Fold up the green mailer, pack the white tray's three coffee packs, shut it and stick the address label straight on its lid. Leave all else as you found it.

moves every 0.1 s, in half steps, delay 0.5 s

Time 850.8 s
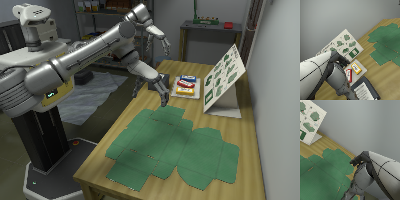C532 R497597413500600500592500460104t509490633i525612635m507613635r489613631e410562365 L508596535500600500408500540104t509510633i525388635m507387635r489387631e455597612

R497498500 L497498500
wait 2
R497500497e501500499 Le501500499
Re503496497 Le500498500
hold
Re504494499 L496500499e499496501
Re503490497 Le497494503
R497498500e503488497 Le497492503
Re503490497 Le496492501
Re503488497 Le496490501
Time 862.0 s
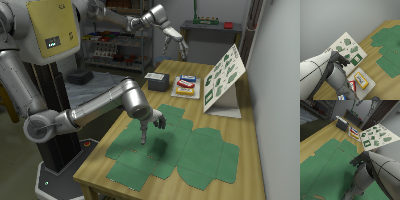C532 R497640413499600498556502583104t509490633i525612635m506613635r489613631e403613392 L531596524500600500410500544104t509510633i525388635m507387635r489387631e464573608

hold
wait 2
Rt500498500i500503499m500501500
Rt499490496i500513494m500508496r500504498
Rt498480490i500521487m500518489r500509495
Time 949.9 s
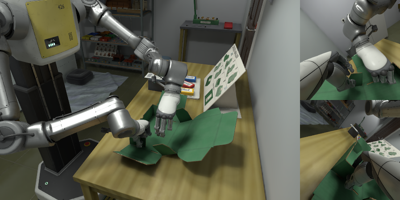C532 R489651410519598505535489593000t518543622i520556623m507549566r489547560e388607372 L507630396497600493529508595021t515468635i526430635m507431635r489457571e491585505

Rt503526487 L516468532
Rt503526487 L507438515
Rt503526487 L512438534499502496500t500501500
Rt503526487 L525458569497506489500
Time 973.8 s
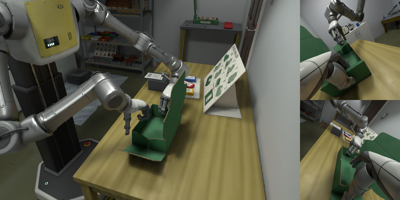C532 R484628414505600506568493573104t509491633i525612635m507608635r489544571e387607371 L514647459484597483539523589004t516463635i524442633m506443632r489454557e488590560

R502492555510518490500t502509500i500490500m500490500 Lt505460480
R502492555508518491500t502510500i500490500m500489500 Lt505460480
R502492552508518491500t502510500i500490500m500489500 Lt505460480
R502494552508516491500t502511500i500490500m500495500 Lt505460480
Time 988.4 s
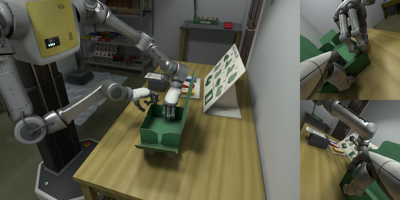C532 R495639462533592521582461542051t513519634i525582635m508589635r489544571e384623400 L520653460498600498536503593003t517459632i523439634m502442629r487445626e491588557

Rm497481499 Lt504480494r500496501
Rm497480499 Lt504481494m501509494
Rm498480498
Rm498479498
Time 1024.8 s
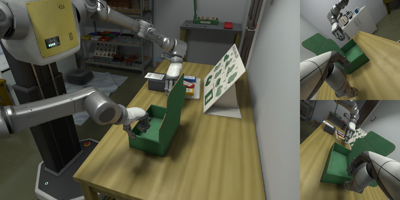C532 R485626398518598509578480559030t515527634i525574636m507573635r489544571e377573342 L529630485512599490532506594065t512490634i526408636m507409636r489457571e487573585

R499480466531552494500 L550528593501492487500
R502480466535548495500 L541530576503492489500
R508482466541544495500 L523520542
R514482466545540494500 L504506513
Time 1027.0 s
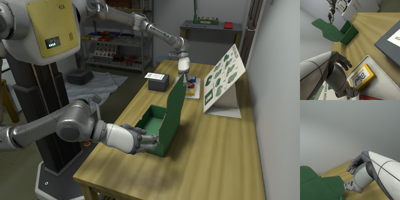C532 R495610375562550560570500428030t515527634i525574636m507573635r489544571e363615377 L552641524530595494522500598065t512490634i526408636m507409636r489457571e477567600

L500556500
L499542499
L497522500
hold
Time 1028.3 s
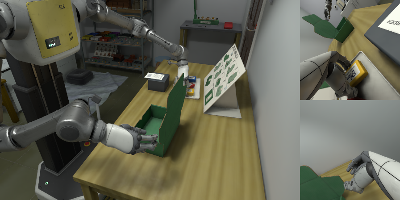C532 R495609375562550560570500428030t515527634i525574636m507573635r489544571e363615377 L552653524530595493522500598062t512488634i525409636m507411636r489457571e476575596

Li500505500
Li500506500
Lt500498500i500501500m500501500
Lt501492499i500502499m500503500r500500499
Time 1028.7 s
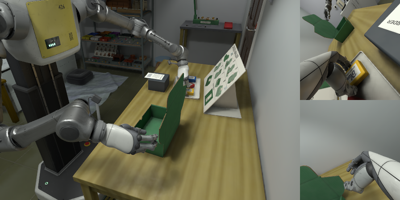C532 R495609375562550560570500428030t515527634i525574636m507573635r489544571e363615377 L552653524530595493522500598053t513484634i525414636m507416636r489457571e476575596

Lt501487499i500504499m500505500r500500497
L499494499t501486498i500506499m500506499
L497468497t501488499i499507499r500500497
L494440492t501487498i499509499m500507498r500500497
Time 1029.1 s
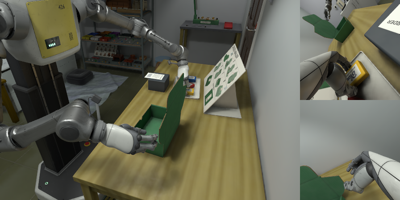C532 R495609375562550560570500428030t515527634i525574636m507573635r489544571e363615377 L552653524530595493522500598053t513486634i525417636m507416635r489457571e476575596

L480426464t501487498r500500497
L466428431t501487498i499508499r500500497
L452446406500502500500t501486498r500499497
L440464395500504500500t501486498m500506499r500499497
L432470392t501486498r500499497
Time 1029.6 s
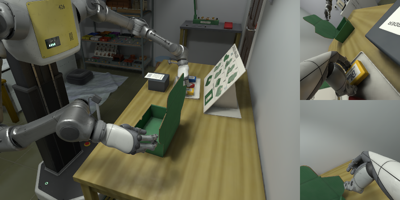C532 R495610375562550560570500428030t515527634i525574636m507573635r489544571e363615377 L552648523530595494522500598050t513483634i526417635m507416635r489457568e477571598

L426468395497504500500t501486498
L421462404497506500500t501486498r500499498
L416458408500506500500t501487498
L416458408500506500500t501487498r500498499
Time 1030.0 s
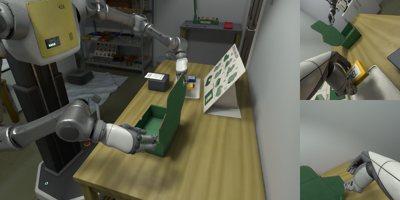C532 R495609375562550560570500428030t515527634i525574636m507573635r489544571e363615377 L544635507530595494522499597050t513483634i525417635m507417635r489456564e479570597

L419462405499508501500t501486498
L429472398499508501500t501486499
L439484391499508501500t501486499
L450496382499508501500t501486498
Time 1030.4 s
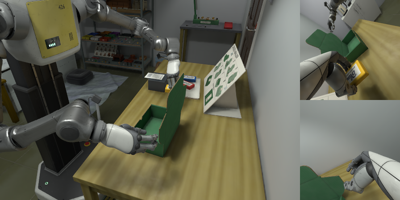C532 R495609375562550560570500428030t515527634i525574636m507573635r489544571e363615377 L527628485530595493526499597050t513483634i525417635m507417635r489455561e482576589

L458504379499508499500t501486498
L464510379499508499500t501486498
L467516382499510501500t500486498
L473524393500510500500t500486498i500507499
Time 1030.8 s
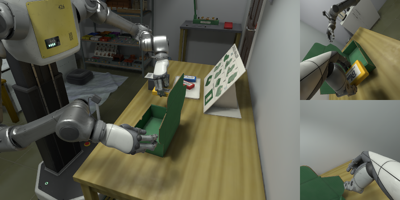C532 R495609375562550560570500428030t515527634i525574636m507573635r489544571e363615377 L511621463529595491531499595050t513483634i525417635m507417635r489453560e488584572

L480528411499508499500t500486498
L489518451t500486498
Lt500487498
R499496504 Lt500487498
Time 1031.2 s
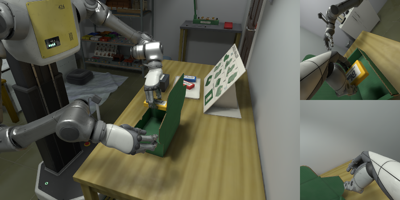C532 R495610374562550560570500428030t515527634i525574636m507573635r489544571e363615377 L503623436529595489536500593050t513483634i525417635m507417635r489453560e491591546

L500498506t501486498
Lt501486498
Lt501486498
L500500503t501486498i499507499
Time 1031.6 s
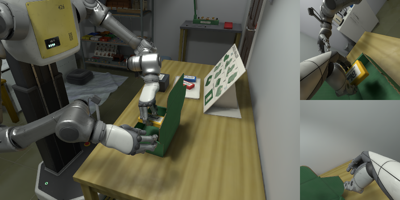C532 R495610374562550560570500428030t515527634i525574636m507573635r489544571e363615377 L499628420528595488541499591050t513483634i526417635m507417635r489453560e491593534

L501500504t501486498
Lt501486498
Lt501486498
Lt501486498
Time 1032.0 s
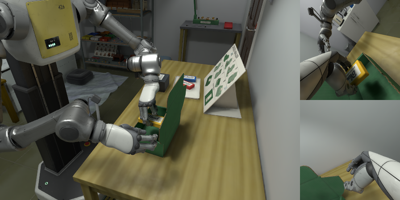C532 R495609374562550560570500428030t515527634i525574636m507573635r489544571e363615377 L499628420528595487541500591050t513483634i526417635m507417635r489453560e491593534

Lt501486498
L500520503t501486498
L503560503t501486498
L504586501t501486498
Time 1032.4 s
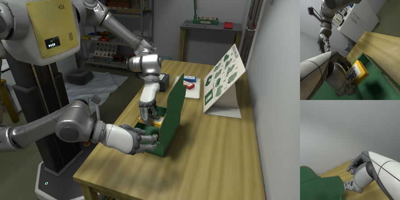C532 R495609374562550560570500428030t515527634i525574636m507573635r489544571e363615377 L499628420528595487541500591050t513483634i526417635m507417635r489453560e491593535

L506592500t501486498
L506580500t501486498m499507498
L506554500t501486498
L500528500t501486498
L499510501t501486498
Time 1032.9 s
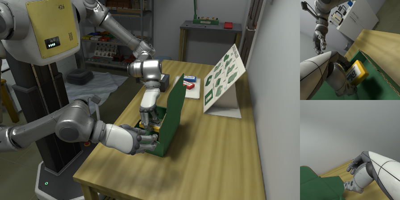C532 R495609374562550560570500428030t515527634i525574636m507573635r489544571e363615377 L500639420528595488541500591050t513483634i526417635m507417635r489453560e487597535

Lt501486498
Lt501486498
Lt501486498
Lt500493500i500504500m500503500
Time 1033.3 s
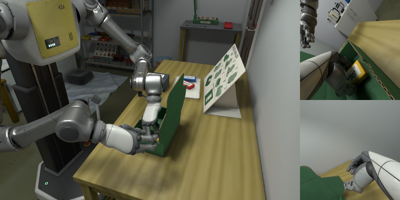C532 R495609374562550560570500428030t515527634i525574636m507573635r489544571e363615377 L501653420528595488541500591050t513483634i526417635m506417635r489453560e484601534

Lt500499500i500500501m500501500
Lt500501500i500499500m500499500
hold
L499500501i500499500m500499500
Lt500501500i500498500m500499500
Lt499504500i500494500m500495500
Lt499506500i500491500m500494500r500502505
Lt500503500i500491499
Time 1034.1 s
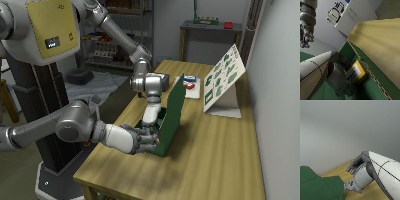C532 R495609374562550560570500428030t515527634i525574636m507573635r489544571e363615377 L502653420528595487541500591053t513486634i526416636m506416635r489453560e484601534

Li500494499r500501506
L497474503i500498500m500499500r500501506
L497428503i500502500r500501505e516482501
L500402511500502500500i500503500r500501504
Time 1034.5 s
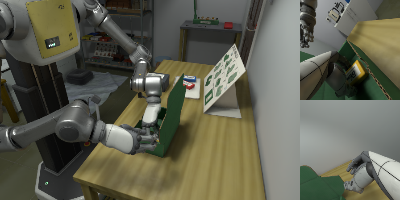C532 R495609374562550560570500428030t515527634i525574636m507573635r489544571e363615377 L502653420528595487541500591062t512489634i526411636m507411635r489454561e484601534

L505400527500504500500
L519424555500508500500
L535462590501512501500
L547488612501514501500
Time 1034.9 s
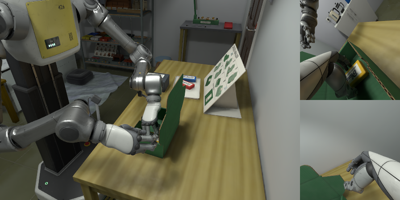C532 R495609374562550560570500428030t515527634i525574636m507573635r489544571e363615377 L501646420528595487541500591066t512490634i526406635m507409635r489456569e485599535

L549498619500512500500
L549500619499512501500
L549502619501510501500
L550504618501510501500e490454585
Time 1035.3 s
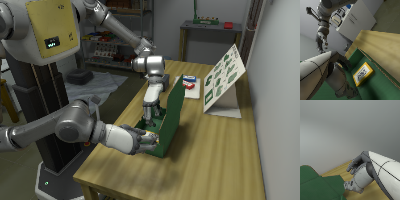C532 R495610374562550560570500429030t515527634i525574636m507573635r489544571e363615377 L506631432528595486546500589065t512490634i526408635m507409635r489456571e492590546

L550504618501510501500e486458575
L550504618501508501500
L550504618501508501500
L551504617500508500500
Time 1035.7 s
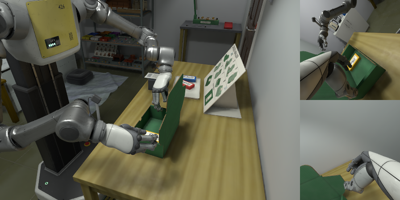C532 R495609374562550560570500429030t515527634i525574636m507573635r489544571e363615377 L516631457527595483554500584065t512490634i526408635m507409635r489456571e492579569

L554506614500508500500
L556508612503506500500
L553510612503506500500
L551512614503508500500
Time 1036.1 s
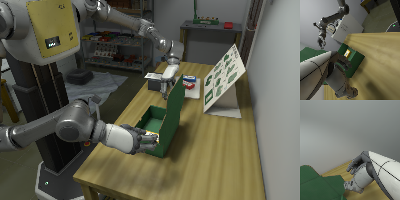C532 R495609374562550560570500429030t515527634i525574636m507573635r489544571e363615377 L527632483525595481560500580065t512490634i526408635m507409635r489456571e488570585

L550512615503508500500
L548512614500506500500e503492503
L548516611500506500500e511496491
L544518604503506500500
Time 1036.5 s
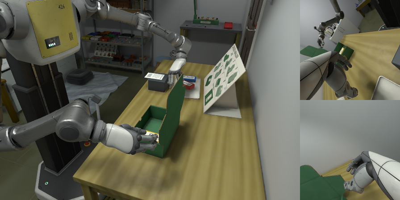C532 R495609375562550560570500428030t515527634i525574636m507573635r489544571e363615377 L539634508524595480564500577065t512490634i526408635m507409635r489456571e485564593

L537520589503506500500
L525518560
L510508527
hold
